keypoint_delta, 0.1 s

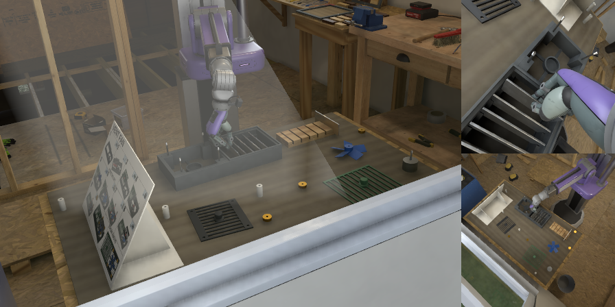R -66 797 1530, 40 90 17, -81 43 -40, 0, tips 14 40 122, 23 54 121, 6 54 122, -8 28 65, -17 31 57. Base. Camera 870, -3 48 88, 100 7 0

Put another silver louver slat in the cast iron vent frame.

R502505501t500518492i498490496m500489494r500500500l501500501 B500500500
